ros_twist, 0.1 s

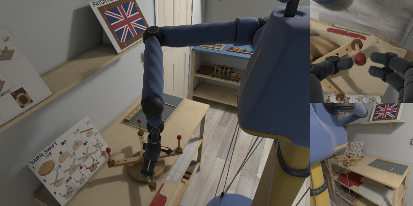R 536 325 207, 8 14 -99, 3 99 14, 30, tips 0 -27 158, 15 26 160, -15 26 160. Base. Camera 282 994 1112, 25 -78 -58, -96 -28 -4

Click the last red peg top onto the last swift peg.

twist: {linear: {x: -0.005, y: 0.001, z: 0.147}, angular: {x: 0.00, y: 0.00, z: 0.00}}
gripper: {position: 0.040}
thumb: {thumb_x: 0.000, thumb_y: 0.000, thumb_z: 0.000}
index: {index_x: 0.000, index_y: 0.000, index_z: 0.000}
middle: {middle_x: 0.000, middle_y: 0.000, middle_z: 0.000}
cmd_vel: {linear: {x: 0.000, y: 0.000}, angular: {z: 0.00}}
